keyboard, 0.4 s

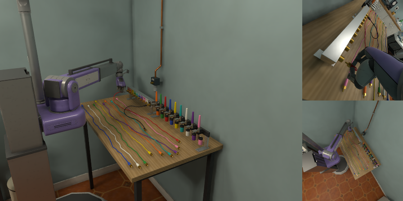R -244 674 1902, -15 98 16, 41 21 -89, 0, tips 18 38 104, 19 57 103, 7 32 69, -8 28 65, -17 31 56. Base. Camera 742, 0 36 93, 100 0 0

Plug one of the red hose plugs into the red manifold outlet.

> d4 r1 w2 i1 l2
